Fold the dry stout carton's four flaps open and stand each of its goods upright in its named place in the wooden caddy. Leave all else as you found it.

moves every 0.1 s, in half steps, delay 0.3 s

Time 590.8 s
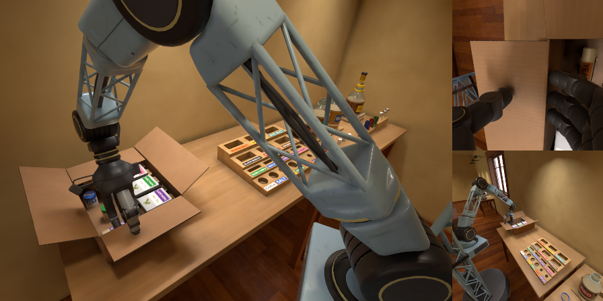C533 R437630359527590465445544571049t500466675i530537678m500539678r470540678e484493325

R497472504t500498500r500496499
R492446511m500498500
R485430518t500496501m500497501r500495500e517484494
R475450529507500505500i500499501
R466482537518500513500m500499500
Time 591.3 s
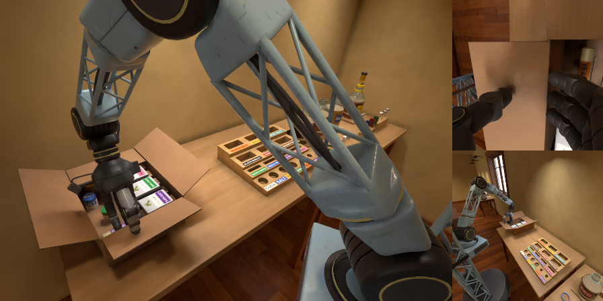C533 R438626358528589465445545570049t500466675i530536678m500538678r470539678e486492324

R451496555531500523500r500499500
R437496571540500530500r500501500
R424496586549500538500r500501500
R415496592555500541500
R415496596556500543500
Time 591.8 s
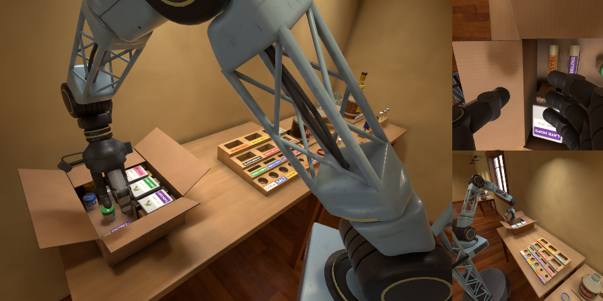C533 R426617372513598483440522577050t500463676i530535678m500536678r470535678e491487321

R413496594554498543500
R420498587553498540500
R430500576547500535500
R449500557536500528500
R466500539525500520500
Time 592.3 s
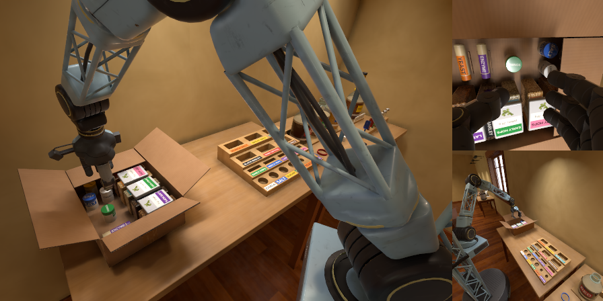C533 R405616395481595524442469575050t500462676i530535678m500536678r470536678e491486315

R485498522
R493500505
hold
hold
R485526494502494500500
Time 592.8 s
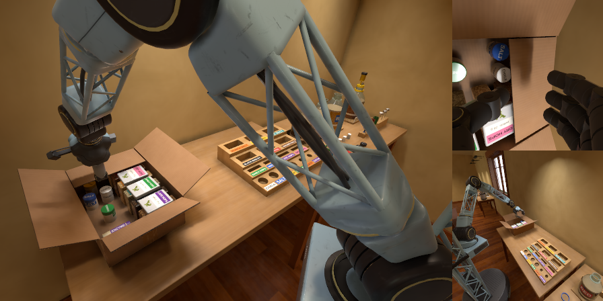C533 R394616407465582545450443565050t500462676i530535678m500536678r470536678e485491310

R471552490502488500500
R472570496
R485566504
R485546516
R478522527
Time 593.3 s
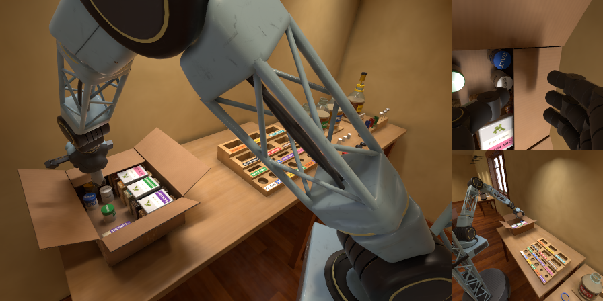C533 R390623405463582544447443562050t500462676i530535678m500536678r470536678e483493312

R470508540
R465498543
R475482531
R488466514
R497456504
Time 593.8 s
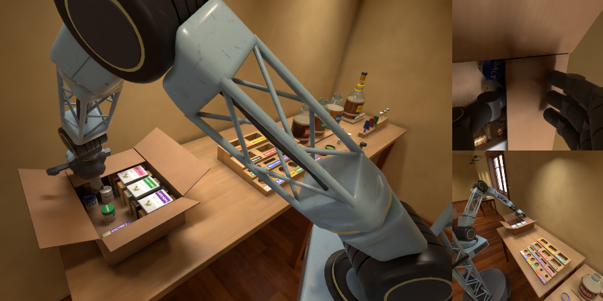C533 R384632412463582544447443562050t500462676i530535678m500536678r470536678e475501319

R495456503e513484494
R493454509e511486494
R488446514e510490498
R480442523e507494505
R473444532e502500512
